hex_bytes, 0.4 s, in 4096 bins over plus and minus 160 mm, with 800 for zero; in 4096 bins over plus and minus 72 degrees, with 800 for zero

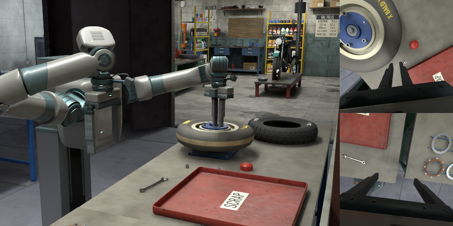R -200 343 1211, 0 100 0, -40 0 -92, 128. L 210 402 1738, 0 100 -1, 68 -1 -73, 22. Base. Camera 1354, 0 20 98, 100 0 0

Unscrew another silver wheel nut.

8008008008008008000009BE5E97FD7FC7FF9C3D39800800800
